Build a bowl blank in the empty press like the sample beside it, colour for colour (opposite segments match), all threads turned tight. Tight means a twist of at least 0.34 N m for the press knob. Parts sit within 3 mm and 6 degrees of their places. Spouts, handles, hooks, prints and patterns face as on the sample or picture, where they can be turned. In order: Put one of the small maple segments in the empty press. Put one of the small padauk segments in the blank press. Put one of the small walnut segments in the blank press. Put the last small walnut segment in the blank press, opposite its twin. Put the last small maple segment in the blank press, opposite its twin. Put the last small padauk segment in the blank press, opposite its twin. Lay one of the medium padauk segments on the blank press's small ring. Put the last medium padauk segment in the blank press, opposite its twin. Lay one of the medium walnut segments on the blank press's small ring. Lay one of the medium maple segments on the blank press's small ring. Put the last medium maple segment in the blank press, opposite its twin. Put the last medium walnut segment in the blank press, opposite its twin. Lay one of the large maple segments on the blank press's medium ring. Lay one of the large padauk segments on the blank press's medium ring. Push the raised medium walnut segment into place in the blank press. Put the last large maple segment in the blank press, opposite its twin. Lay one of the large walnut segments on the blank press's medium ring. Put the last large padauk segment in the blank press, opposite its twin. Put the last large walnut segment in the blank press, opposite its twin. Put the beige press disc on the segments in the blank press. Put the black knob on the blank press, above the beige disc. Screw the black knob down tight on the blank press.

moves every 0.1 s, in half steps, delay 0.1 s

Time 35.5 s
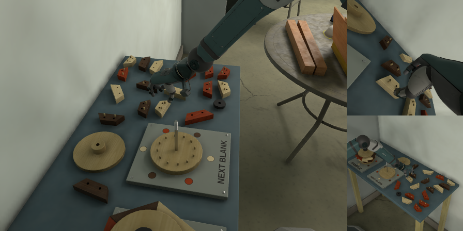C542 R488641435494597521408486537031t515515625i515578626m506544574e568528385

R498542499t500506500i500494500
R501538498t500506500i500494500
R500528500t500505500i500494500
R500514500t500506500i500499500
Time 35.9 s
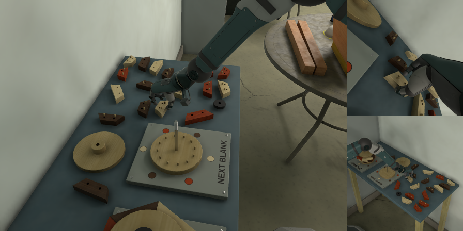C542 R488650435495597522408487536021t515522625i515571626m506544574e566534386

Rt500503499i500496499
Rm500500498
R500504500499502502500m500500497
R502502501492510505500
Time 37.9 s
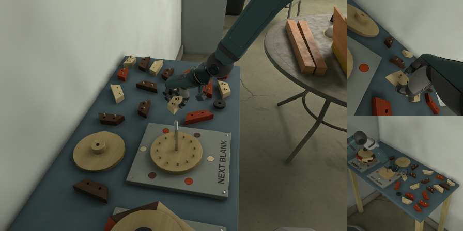C542 R503639424491599514413486546017t515525624i516568625m506544563e573517381

R558484390497488498500
R543490380497486498500
R523496377497482501500
R508500379497478501500
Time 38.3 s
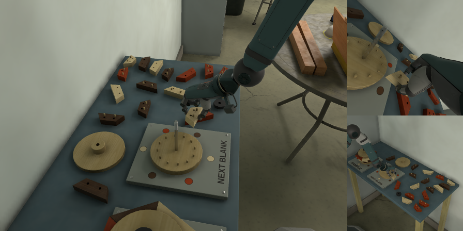C542 R516635402491599512409487540017t515525624i516568625m506545562e577506372

R497504394498480499500
R491508414498482499500
R490510441498488499500
R492512464498494499500
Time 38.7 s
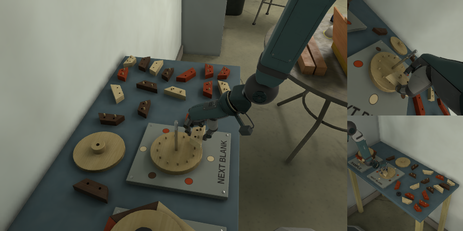C542 R516636381489599510405487527017t515525624i516568625m506545562e575504363

R495508482
R498502492500498500500
hold
hold
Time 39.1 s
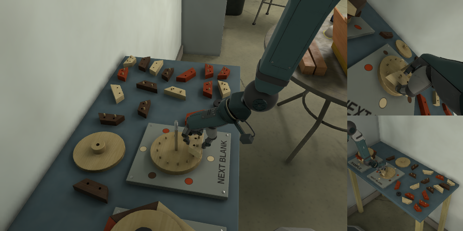C542 R515638377489599509404487524017t515525624i516568625m506545562e573505361

R500508500503496499500
R500516500505492496500
R500518500504494498500
R500516500
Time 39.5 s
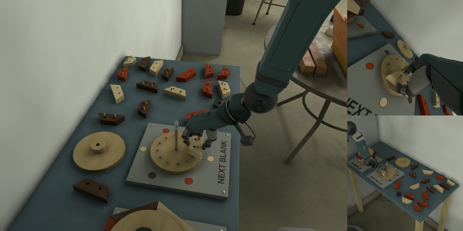C542 R515639376490599511403488521017t515525624i516568625m506545562e572506361

R500516500
R500518500
R500520500
R501524498
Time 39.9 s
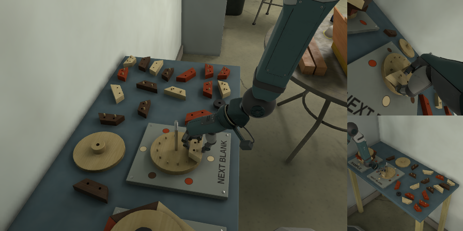C542 R515643376490599512403488520017t515525624i516568625m506545562e570509362

R501520498
hold
hold
R500506500t501513497i502487497
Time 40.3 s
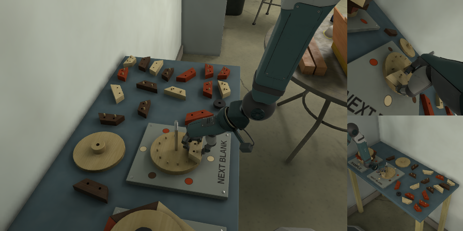C542 R515644376489599512403487520017t515525624i515569625m506545562e569510362

R500500500t500501500i500499500
R500498500t500498500i500502500
R500496500t500496500i500504500
R500486500t500493500i500507500m500499503
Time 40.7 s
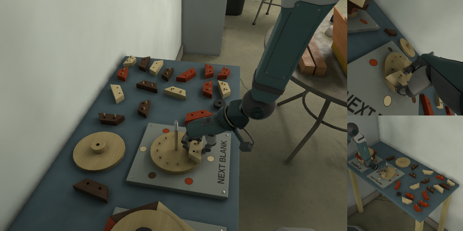C542 R515644376490599511403488520021t515522624i515571625m506545562e570510362

R502472504500500500500t500493500i500507500m500499507
R508460521501504498500t500496500i500504500m500498507
R515456547501510498500i500501500m500500506
R526468583502516497500m500500505
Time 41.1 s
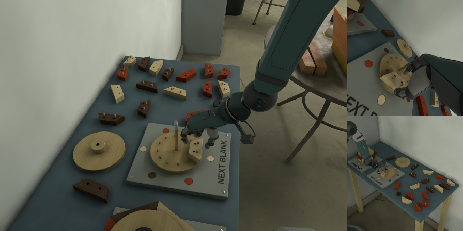C542 R516637379491599512403488522029t515516624i515578625m506543569e573505362

R536484608503520495500m500501504
R539496622503522495500
R541498626503524495500
R543500627503524495500
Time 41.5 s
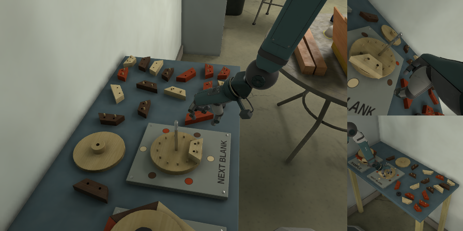C542 R523634401496599515407491535030t515516624i515578625m506544574e580502370

R543500627503522495500
R543502627503520495500
R543504627503520495500
R543506627503520495500
